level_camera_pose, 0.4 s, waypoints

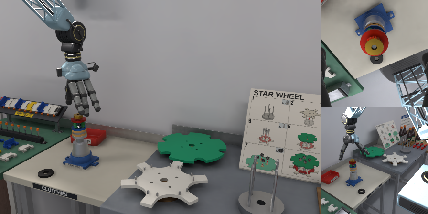R -325 347 1144, 0 100 0, 59 0 -81, 152, tips 0 -91 177, 30 124 157, 0 90 179, -30 122 159. Base. Camera 595, 0 29 96, 100 -1 0
R419587536500600500559500419152t500500500i500500500m500500500r500500500 B500500500

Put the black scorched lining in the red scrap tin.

R416587533500600500558500418146t500507500m500492500r500503497
